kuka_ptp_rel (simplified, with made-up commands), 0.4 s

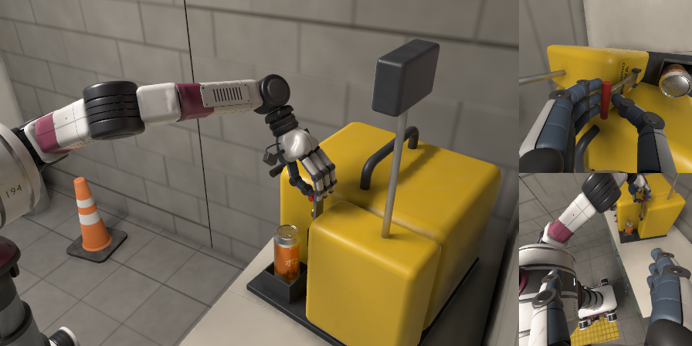R joints 154 57 77 117 -22 -59 78, 306 -69 616, 8 80 -59, 98 -18 -12, 126, tips 0 -75 145, 23 74 147, 0 74 147, -23 74 147. L joints 119 -10 -68 82 95 -72 -82, 654 455 367, 57 -10 -81, -80 15 -58, 13, tips 0 18 145, 23 -13 147, 0 -13 147, -23 -13 147. Torso joints 314. Camera 990 -307 951, -45 71 -54, 85 52 -3

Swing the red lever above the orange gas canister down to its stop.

R: PTP_REL {A1 0.03, A2 -0.06, A3 0.02, A4 0.01, A5 0.00, A6 0.04, A7 0.05}
L: PTP_REL {A1 2.46, A2 -0.98, A3 0.97, A4 14.39, A5 7.41, A6 -1.54, A7 -14.58}
L: GRIP(0.0)
L: SET_thumb({thumb_x 0.0, thumb_y -30.3, thumb_z -15.2})
L: SET_index({index_x 0.0, index_y 12.3, index_z -6.8})
L: SET_middle({middle_x 0.0, middle_y 12.4, middle_z -6.8})
L: SET_ring({ring_x 0.0, ring_y 12.5, ring_z -6.9})
